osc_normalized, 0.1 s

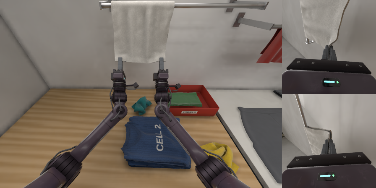R 724 -110 407, 77 -1 64, 64 0 -77, 3. L 725 113 407, 77 0 64, 64 0 -77, 3. Base. Head 0 40. Camera 142 0 660, 76 0 -65, 0 -100 0

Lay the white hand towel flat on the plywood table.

[-0.071, -0.003, 0.038, -0.001, 0.084, 0.003, 1.00, -0.072, 0.004, 0.035, 0.000, 0.085, -0.001, 1.00, 0.000, 0.000, 0.000, 0.000, 0.000]
